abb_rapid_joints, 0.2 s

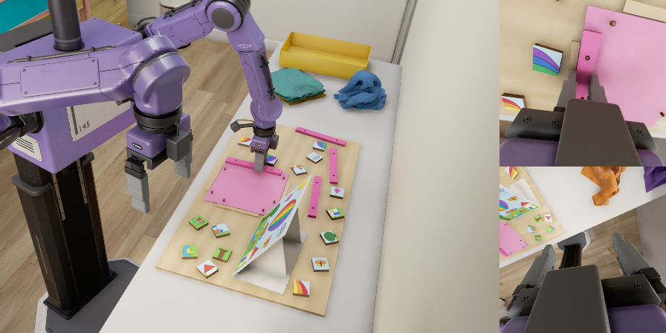R joints 140 36 59 74 -7 -128 77, 529 -248 1255, 0 0 -100, 0 -100 0, 94. L joints 129 2 -22 118 60 -23 -47, 383 380 834, 0 0 -100, 26 -97 0, 22. Torso joints 775. Base. Camera 936 -708 1781, -38 69 -62, 85 52 7
T_ROB_R: MoveAbsJ [140.3,35.6,58.5,74.1,-6.9,-128.5,77.4], vmax, fine, tool0;
T_ROB_R: g_MoveTo 94.0;
T_ROB_L: MoveAbsJ [128.8,2.2,-22.4,118.5,59.5,-22.9,-47.5], vmax, fine, tool0;
T_ROB_L: g_MoveTo 22.3;
Set_torso [775.0];
Set_base [0.0,0.0,0.0];

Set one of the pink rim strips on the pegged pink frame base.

T_ROB_R: MoveAbsJ [140.3,35.4,58.5,73.9,-6.8,-128.6,77.4], vmax, fine, tool0;
T_ROB_L: MoveAbsJ [128.8,1.9,-22.7,118.3,59.3,-23.9,-46.7], vmax, fine, tool0;
T_ROB_L: g_MoveTo 35.3;
Set_base [0.1,0.0,0.0];
